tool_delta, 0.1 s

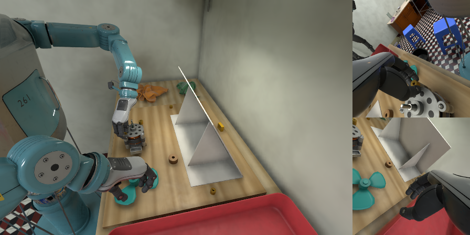R -99 381 221, 0 100 0, 82 0 57, 32, tips 15 23 124, 24 70 125, 6 70 126. L -193 435 483, 0 100 0, 13 0 99, 8, tips 17 -33 124, 24 -57 125, 6 -56 125. Base. Camera 547, 0 60 80, 100 -1 0

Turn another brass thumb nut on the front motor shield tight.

R500500500t500500500i500500500m500500500 L499500500500500551492t497489497i499505498m500505498 B500500500
